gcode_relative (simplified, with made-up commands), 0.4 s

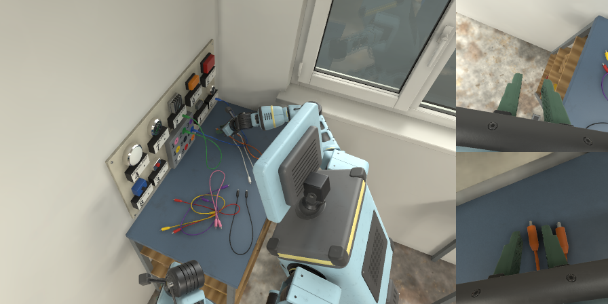R 689 -463 19, 70 -12 -70, -17 -99 0, 28. L 450 416 293, 41 9 -91, 18 -98 -1, 28. Base. Camera 177 586 1279, 25 -57 -78, -91 -42 1

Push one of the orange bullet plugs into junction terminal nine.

T1 G91 G1 X0.8 Y-0.7 Z-1.9 A0.0 B0.0 C0.0 S0.5
